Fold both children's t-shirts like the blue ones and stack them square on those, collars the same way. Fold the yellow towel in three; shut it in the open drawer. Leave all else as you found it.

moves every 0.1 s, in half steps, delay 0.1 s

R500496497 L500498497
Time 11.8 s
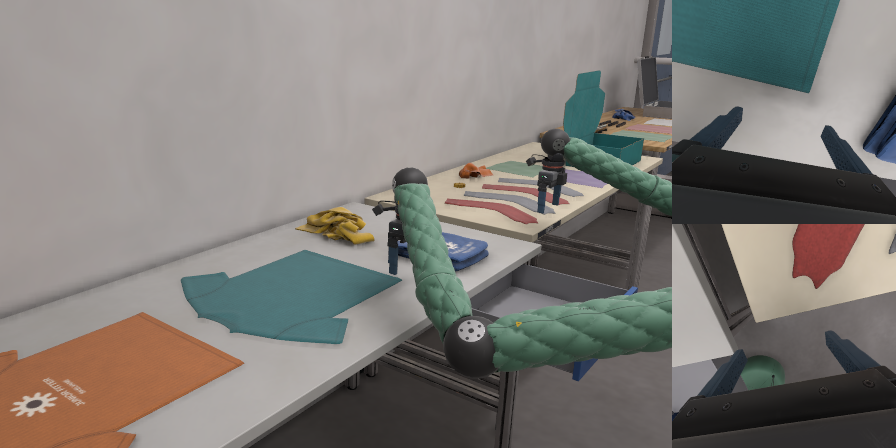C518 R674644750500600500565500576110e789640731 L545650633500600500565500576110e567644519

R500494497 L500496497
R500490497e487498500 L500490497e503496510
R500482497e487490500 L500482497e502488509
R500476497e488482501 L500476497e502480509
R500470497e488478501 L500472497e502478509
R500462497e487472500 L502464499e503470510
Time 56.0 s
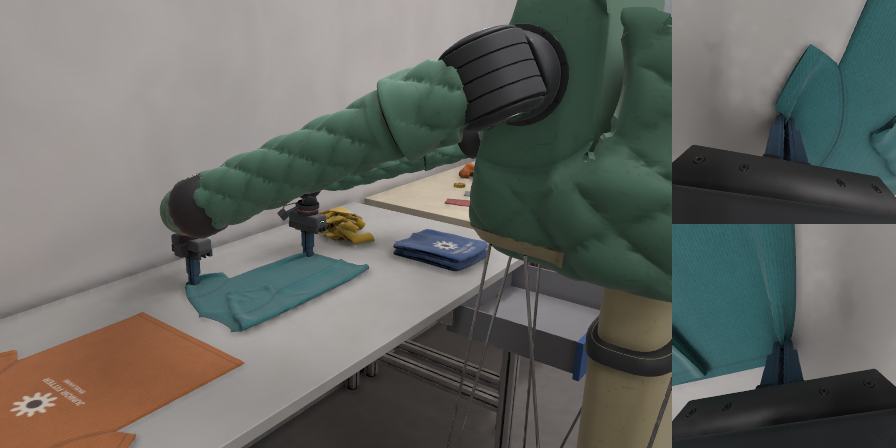C518 R479664693500600500423500564003e602575695 L406664640500600500577500436004e441575522

R505486494505500504500 L508450491505502506500
R507480492504500505500 L512444486505500504500
R508478491504500505500 L520446483505500504500
R510480490505500506500 L525450479504500505500
R510482490505500506500 L528454477504500505500
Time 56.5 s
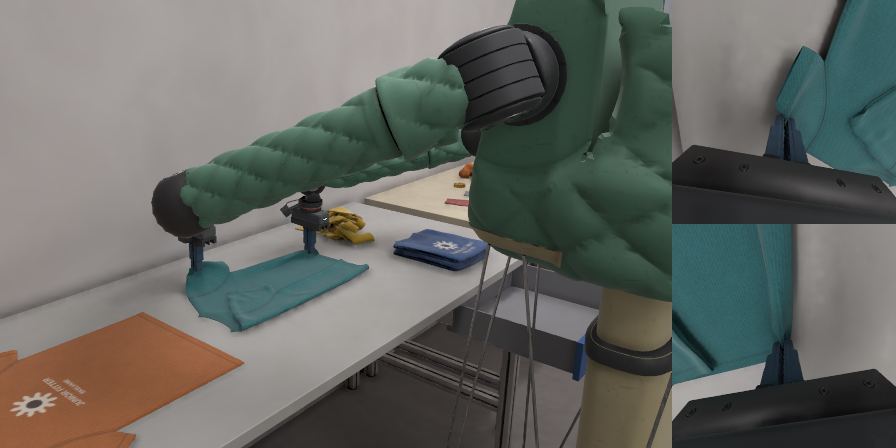C518 R480660691496600504424495564003e605574696 L409652637495600504576507436004e437571513

R510484490504500505500 L533456473505500504500e489488476
R512484489504500505500 L536460468505500504500
R513484488504500505500 L537464465504500505500
R515486487504500505500 L541470465504500505500
R515488487505500504500 L544474462502500503500
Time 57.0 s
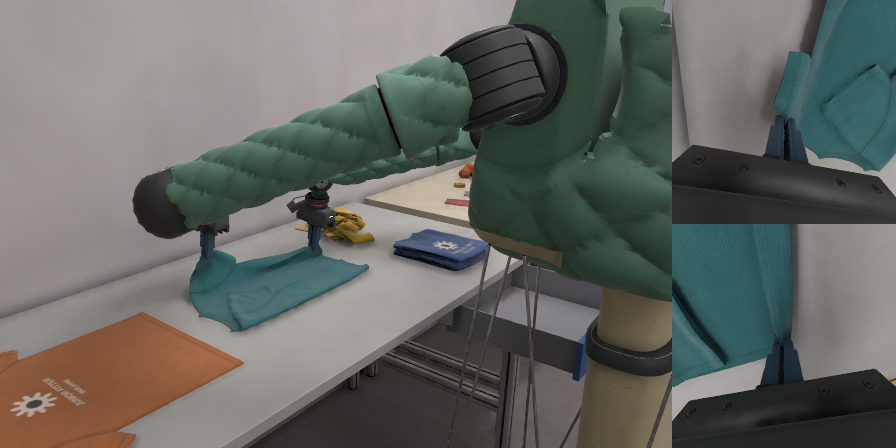C518 R483656689491599507424488564003e611573698 L418641629490599508576513436004e433567500

R516490488505500504500 L546480461502500503500
R517490485504500505500 L546486461505500504500
R517492485505500506500 L547490460504500505500
R515494487505500506500 L546494461504500505500
R518498487504500505500 L546502461504500505500e501504472
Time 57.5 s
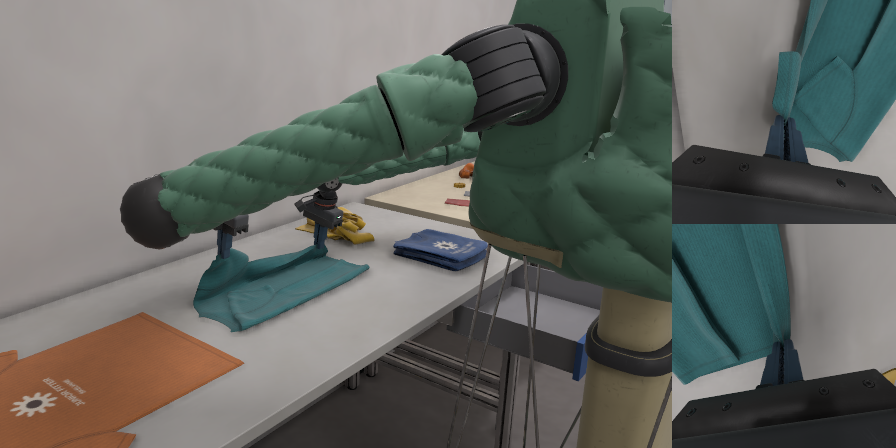C518 R487655685486598512425482563003e617573699 L431637619486598512575519437003e432567487

R517500485504500505500 L547508460505500504500
R515502487504500505500 L544510462505500504500
R515502487504500505500 L543518464504500505500
R514504489506500505500 L538522467504500505500
R513506490506500505500 L536526471504500505500
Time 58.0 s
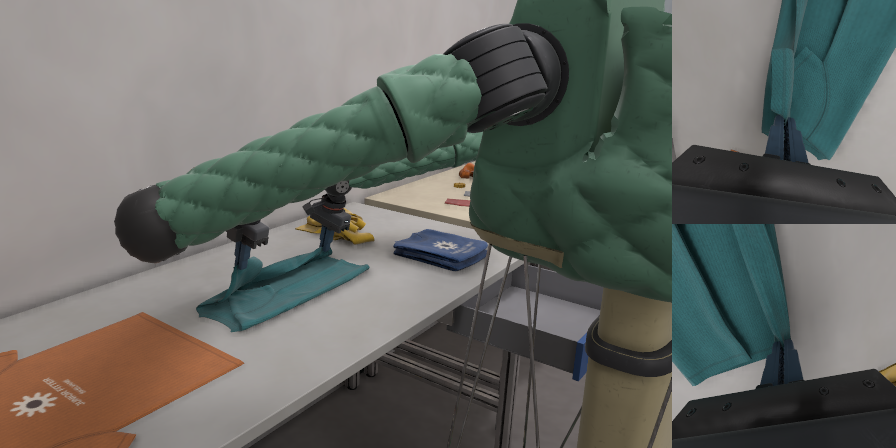C518 R492655682482597515426476563003e622573699 L443641609481597516574524438003e433569477

R512508489504500505500 L533530473504500505500
R510510490504500505500 L529538476505500506500
R508510491505500506500 L523538481505500506500
R508510494505500506500e498506497 L520542483504500505500
R506512495504500505500 L514544489505500504500
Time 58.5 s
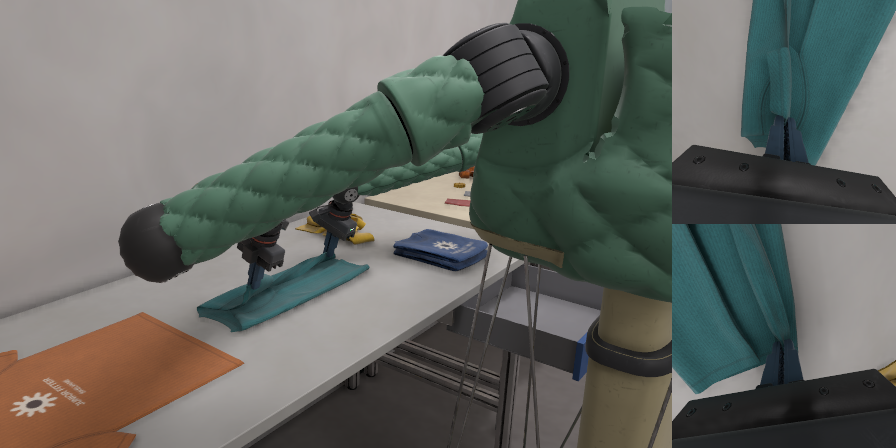C518 R494659679477595520427470561003e626575699 L450651602477595519573531439003e436575470

R503514498504500505500 L510546493506500505500e510522503
R503510498504500505500 L505532496504500505500
L503512498
hold
hold
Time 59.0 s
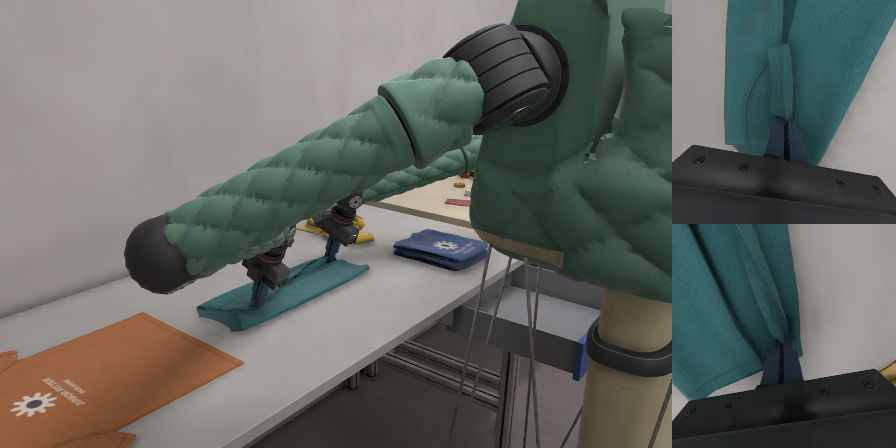C518 R495661679474594522428466561003e627577699 L452660601474594522572534440003e438579469

hold
hold
R501500502
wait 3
R502498499499500498522 L502498499499500498522
R503496498493500490500 L503496498493500490500
R505494496487500482500 L505496496485500483500
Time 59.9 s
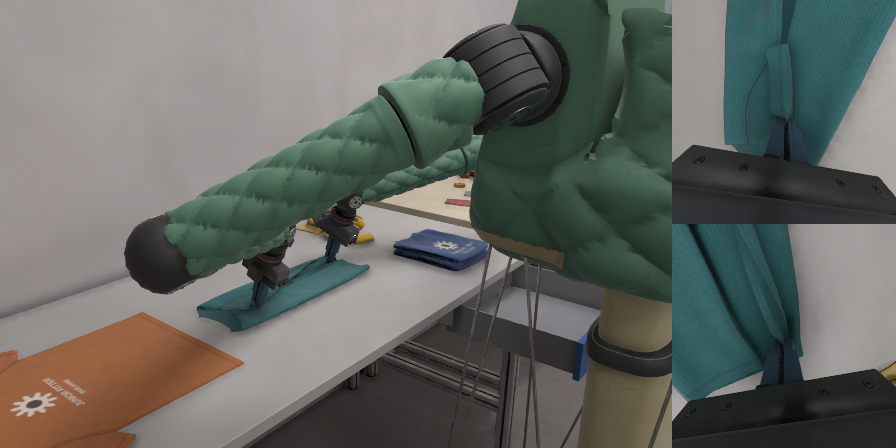C518 R495662679475594521428467561003e627577699 L452660601474594522572534439003e438579469

R505492494483500480500 L508496494483500480500
R508494491483500480500 L512496489483500480500
R513496488483500480500 L518496484483500480500
R517496485484500482500 L523498481486500481500
R518496484489500486500 L525500479489500486500
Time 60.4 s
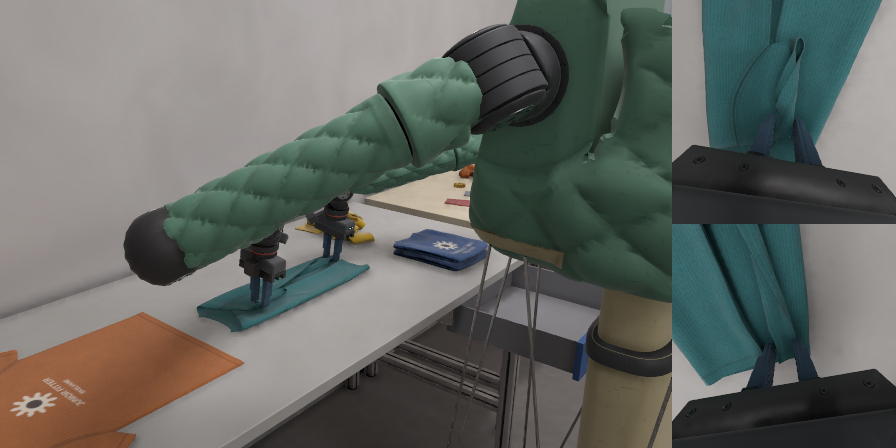C518 R497661678492599507424489564025e622575699 L454660599492599507576511436025e436577473

R521496482492500489500 L528500477490500490500
R521496482495500494500 L531498475
R523496483 L533498473
R523494481 L531498472
R521492482 L530496473499500498500
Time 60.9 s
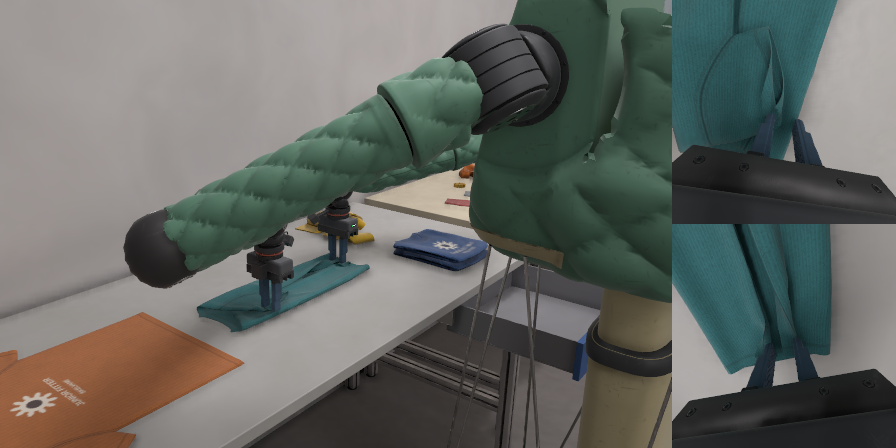C518 R502661673500600500423500564025e622575699 L462660593499600500576501436025e437578471

R513494488e496498501 L518496484
L508498494
R500498500 L502498499
hold
hold
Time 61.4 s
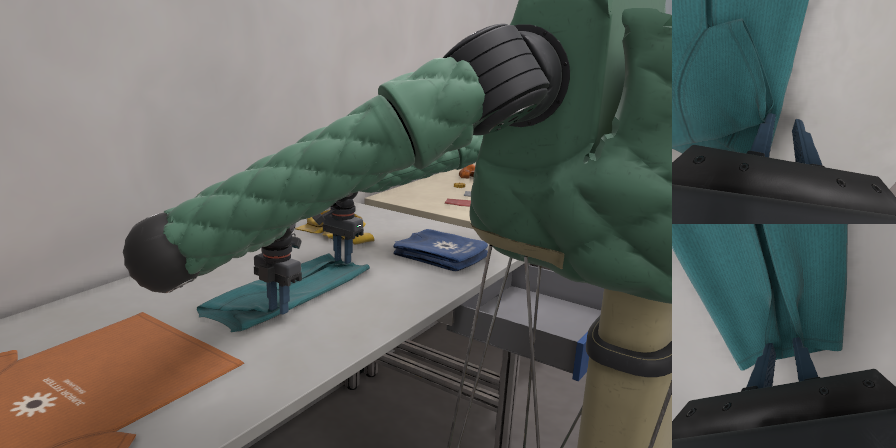C518 R505660671500600500423500564025e624574700 L466660589500600500576500436025e437578469

hold
hold
R503496498 L504498499
hold
L502498499
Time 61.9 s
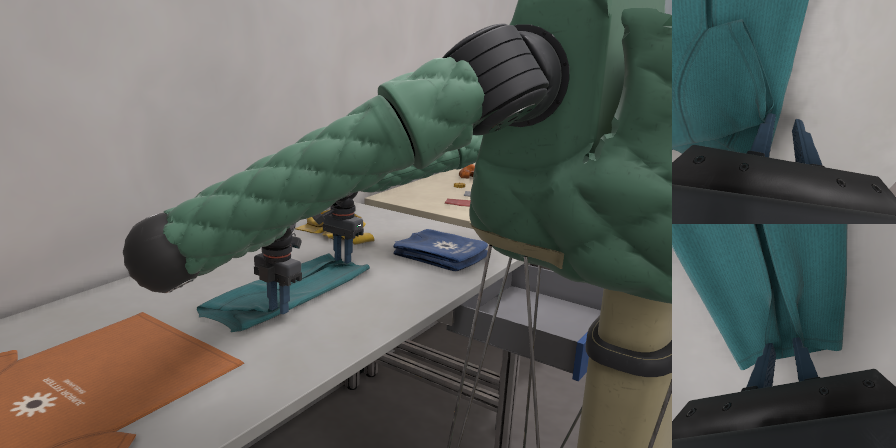C518 R505660671500600500423500564025e624574700 L466660589500600500576500436025e437578469

Le497496510
hold
R502490499 L502490496
R505478496 L506478491
R509458496 L507456482
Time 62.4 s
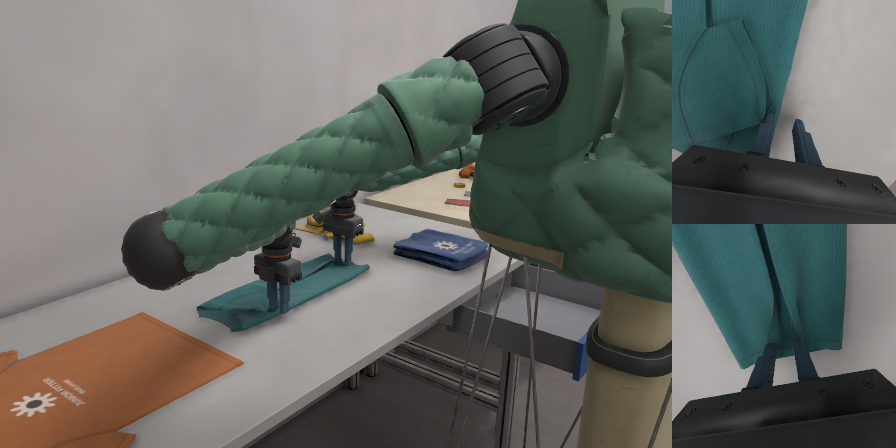C518 R505659671500600500423500564025e624574700 L466659589500600500577500436025e437577469

R511438494 L507434472501500502500
R509422496498500501500 L499418468
R505418496 L490414470
R500418497 L481416474
R500418500e488468511 L473418473
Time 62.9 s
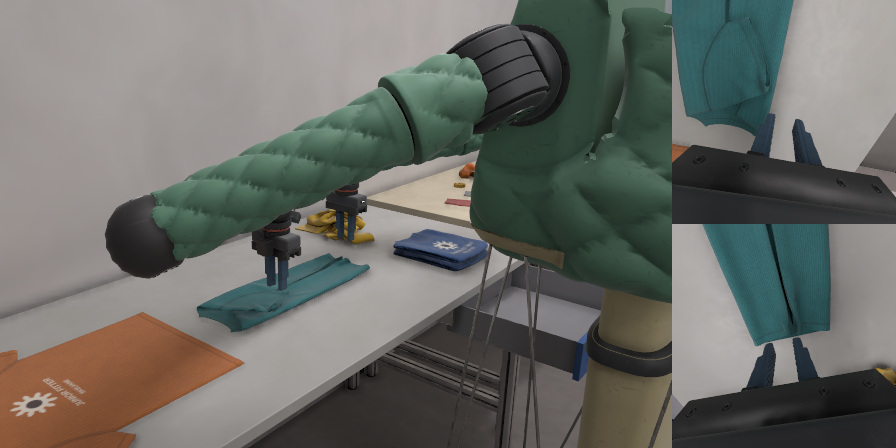C518 R507641670500600500423500564025e628568703 L465640582499600501577501436025e434569461

R498416501e486466511 L469418471
R496414501e484470509 L463418467
R494416499e482470509 L457420469
R494420502 L453424470
R492430503 L454434474
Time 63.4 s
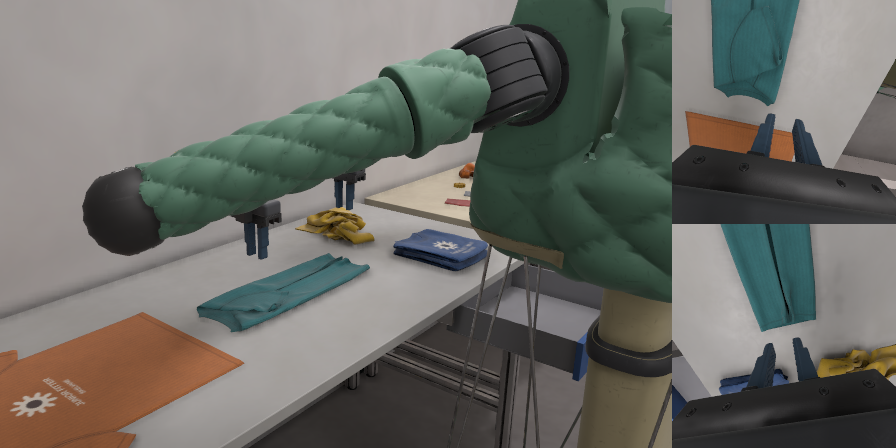C518 R505618671500600500423500564025e627558706 L455618574500600500577501436025e432556451

R496454501 L468458484
R498474501 L481474491
R501488502 L493488498
hold
hold
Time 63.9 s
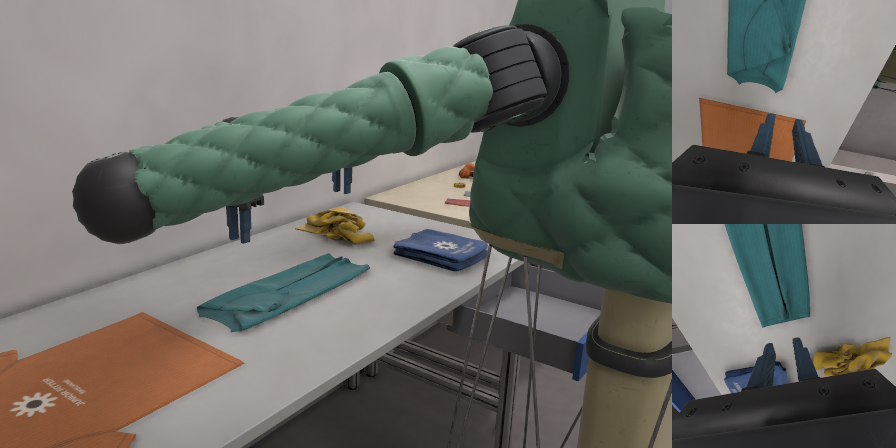C518 R504609671500600500423500564025e625554707 L448610571500600500577500436025e432550445

hold
hold
R496506491 L496506505500500500534e496504518
R486516481 L492516516e495510526
R472532466 L484534529e494520539
R462546456 L478550541
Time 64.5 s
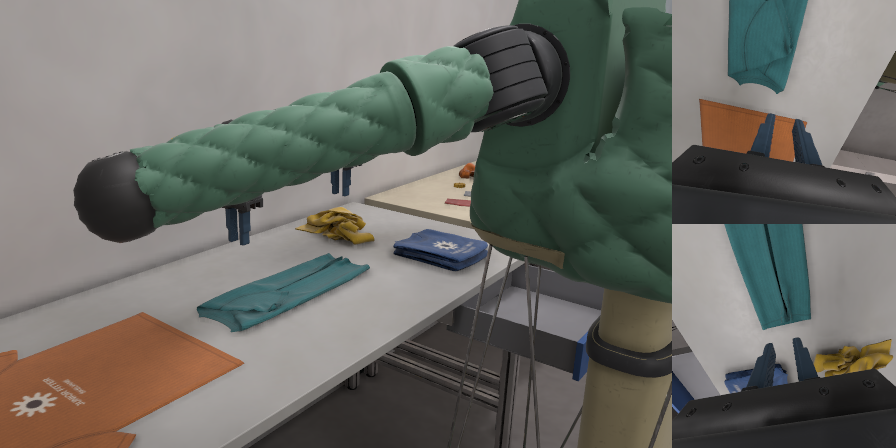C518 R502611669500600500423500564025e623555707 L447612573500600500577500436034e432551447

R459558451 L474560546
R461560454 L476562542
R464566455 L481566539
R469566458 L485566533
R474568462 L489568528
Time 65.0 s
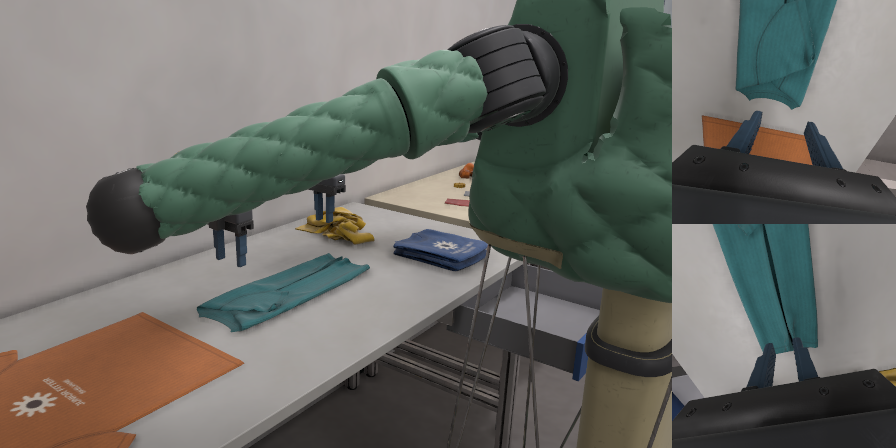C518 R491628657500600500423501564025e610565701 L440629584500600500577500436059e431559458

R477572469501502502500e457536472 L491570524e504532542
R479574475 L496572518
R485574479 L498570514
R490578483 L501574512
R492572486 L502568509
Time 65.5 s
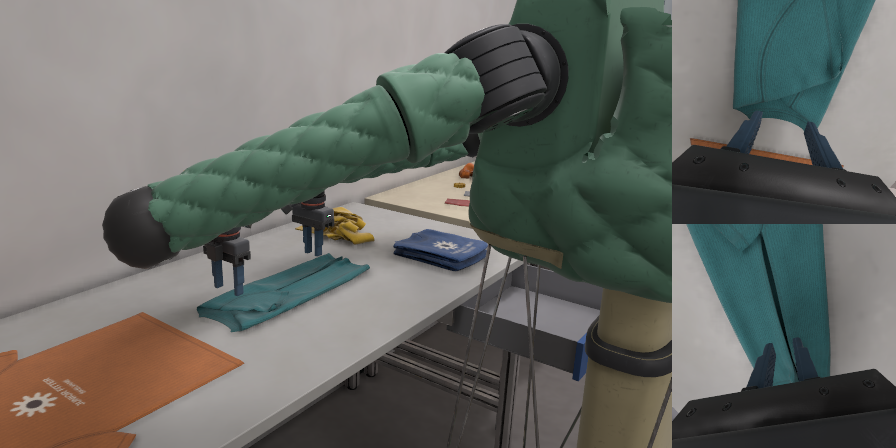C518 R484649649500600500424500565025e601575694 L437649590500600500577500436059e433568466

R497554492 L502548506
R499532496 L504528502
R502512499 L503512500
hold
hold
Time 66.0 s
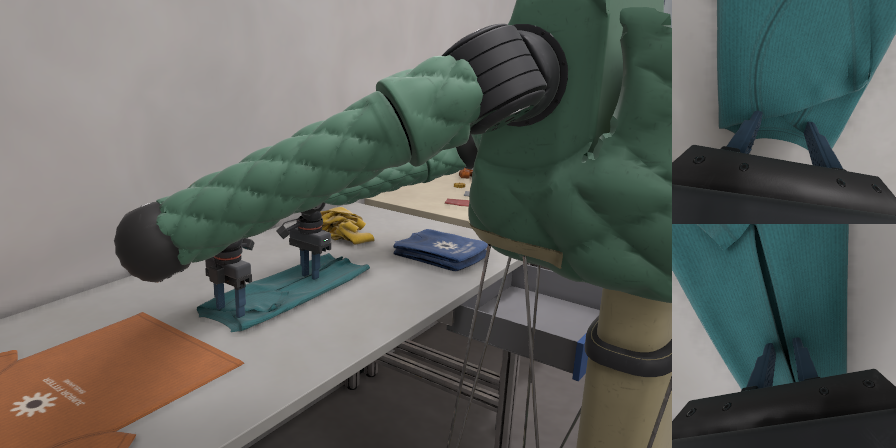C518 R482662647500600500424500565025e599582690 L437662592500600500576500436059e435573469

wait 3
R503498500
R502498503 L501496502
hold
L503496500
hold
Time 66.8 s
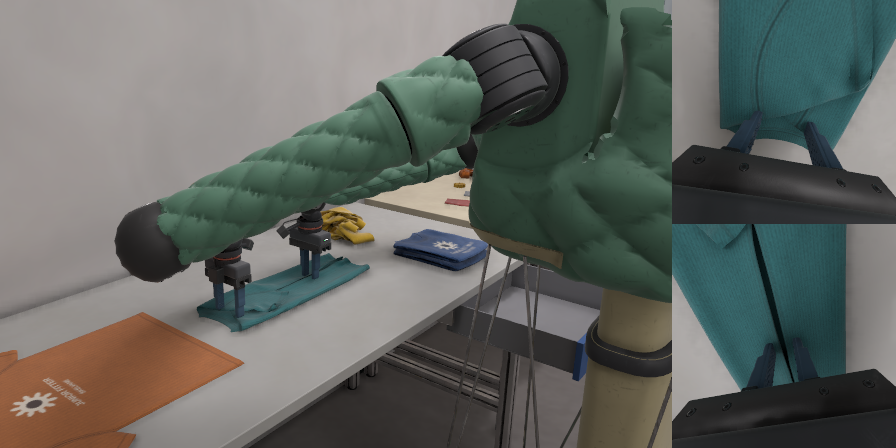C518 R482662647500600500424500565025e599582690 L437662592500600500577500436059e435573469

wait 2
R502500499 L503498500
hold
R504502499 L503498500
L503500500
R503500500
R503500500
